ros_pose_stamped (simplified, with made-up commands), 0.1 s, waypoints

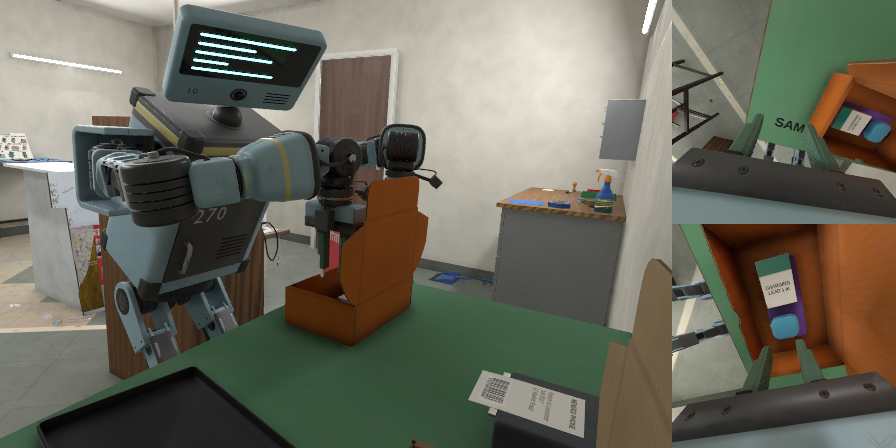R 498 -63 118, -1 3 -100, 100 3 -1, 34. L 493 193 138, -1 -2 -100, 14 -99 2, 56. Base. Camera 962 -710 358, -57 80 -20, 81 59 4
right_pose: {position: {x: 0.4984, y: -0.0626, z: 0.1175}, orientation: {x: -0.697, y: -0.717, z: -0.009, w: 0.014}}
right_gripper: {position: 0.0337}
left_pose: {position: {x: 0.4925, y: 0.1934, z: 0.1380}, orientation: {x: 0.998, y: 0.068, z: -0.005, w: 0.011}}
left_gripper: {position: 0.0562}
base: {forward: 0.0000, left: 0.0000, turn_left: 0.000}

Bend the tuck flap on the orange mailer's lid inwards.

right_pose: {position: {x: 0.4909, y: -0.0813, z: 0.1174}, orientation: {x: -0.697, y: -0.716, z: -0.023, w: 0.028}}
right_gripper: {position: 0.0303}
left_pose: {position: {x: 0.4985, y: 0.1836, z: 0.1753}, orientation: {x: 0.975, y: 0.218, z: -0.015, w: 0.032}}
left_gripper: {position: 0.0962}
base: {forward: 0.0000, left: 0.0001, turn_left: 0.001}
